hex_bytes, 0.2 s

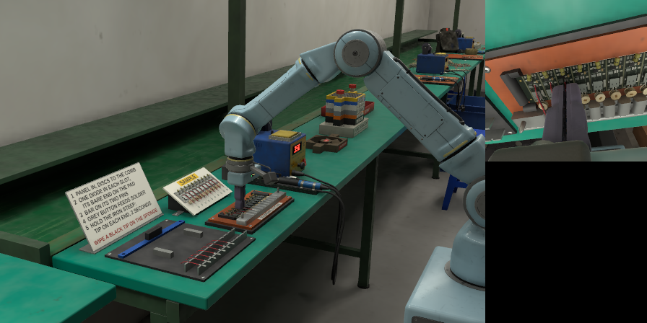R -1 515 1402, 0 100 1, 45 -1 90, 1. Base. Camera 546, 0 28 96, 100 -1 0

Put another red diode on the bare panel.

80380381B800800800FFF800800800
